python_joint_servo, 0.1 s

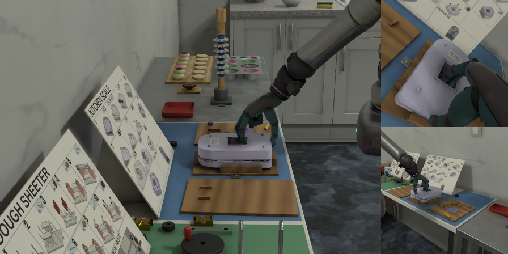R joints -84 44 -74 135 -68 -35 92, 413 140 70, -1 0 -100, 97 26 -1, 61, tips 15 7 124, 24 83 125, 6 83 125, -10 42 56, -22 42 50. Torso joints 638. Base. Camera 60 1636 641, 33 -89 -33, -94 -34 -2
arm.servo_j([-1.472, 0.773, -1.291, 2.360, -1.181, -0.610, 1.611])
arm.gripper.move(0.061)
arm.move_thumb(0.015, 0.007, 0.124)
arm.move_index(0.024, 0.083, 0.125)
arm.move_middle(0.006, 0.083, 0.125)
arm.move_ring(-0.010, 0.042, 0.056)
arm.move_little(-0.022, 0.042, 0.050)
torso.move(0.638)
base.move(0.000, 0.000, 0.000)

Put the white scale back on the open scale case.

arm.servo_j([-1.467, 0.781, -1.286, 2.361, -1.163, -0.617, 1.599])
arm.gripper.move(0.046)
arm.move_thumb(0.016, 0.028, 0.122)
arm.move_index(0.023, 0.072, 0.124)
arm.move_middle(0.006, 0.072, 0.123)
arm.move_ring(-0.010, 0.043, 0.056)
